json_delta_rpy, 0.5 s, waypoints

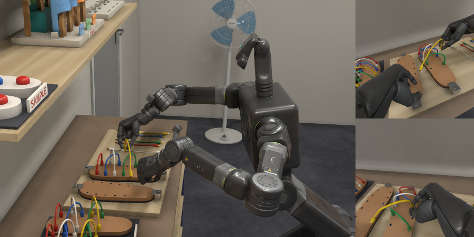R 555 28 118, 16 57 -81, 96 -27 0, 1, tips 15 35 124, 16 58 125, 7 45 65, -10 42 57, -21 41 52. L 462 216 87, -7 -47 -88, -99 15 0, 10, tips 15 -29 124, 15 -64 125, 7 -44 74, -10 -41 66, -21 -39 60. Base. Camera 469 1746 911, -6 -93 -37, -100 5 3

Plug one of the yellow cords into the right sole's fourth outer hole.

{"right": {"position": {"x": -9.2, "y": 3.3, "z": -44.6}, "rotation": {"roll": 0.4, "pitch": 0.6, "yaw": -0.5}, "grip": 0.00, "thumb": {"thumb_x": 0.6, "thumb_y": 6.4, "thumb_z": -1.5}, "index": {"index_x": 0.6, "index_y": -5.8, "index_z": -1.4}, "ring": {"ring_x": -0.1, "ring_y": 0.2, "ring_z": -0.1}, "little": {"little_x": 0.3, "little_y": 0.0, "little_z": -0.1}}, "left": {"position": {"x": -0.2, "y": -0.5, "z": -0.4}, "thumb": {"thumb_x": -0.1, "thumb_y": -0.2, "thumb_z": 0.0}, "index": {"index_x": -0.2, "index_y": -0.3, "index_z": 0.0}, "middle": {"middle_x": 0.0, "middle_y": 0.1, "middle_z": -0.5}, "ring": {"ring_x": 0.0, "ring_y": 0.0, "ring_z": 0.1}, "little": {"little_x": 0.2, "little_y": 0.0, "little_z": 0.1}}}
